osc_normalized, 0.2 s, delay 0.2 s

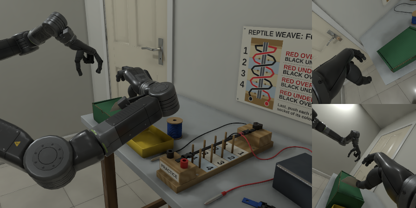R 557 -199 191, 0 82 -57, -2 57 82, 62, tips 15 7 125, 24 84 125, 6 84 125, -10 40 66, -22 39 59. L 535 113 193, 2 0 -100, -100 -1 -2, 60, tips 15 -9 124, 24 -84 125, 7 -84 125, -10 -40 66, -21 -39 60. Base. Camera 232 -965 440, 47 81 -34, 86 -50 -1

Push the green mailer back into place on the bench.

[-0.001, 0.002, 0.001, 0.000, 0.000, 0.000, -0.29, 0.000, 0.006, 0.000, 0.000, 0.000, 0.000, 0.000, 0.000, 0.000, 0.000, 0.000, 0.000, 0.000, 0.000, 0.000, 0.040, -0.101, -0.056, 0.001, 0.002, 0.014, -0.03, 0.000, -0.051, 0.000, 0.000, 0.045, 0.000, 0.000, 0.045, 0.000, 0.000, 0.000, 0.000, 0.000, 0.000, 0.000, 0.000, 0.000, 0.000]
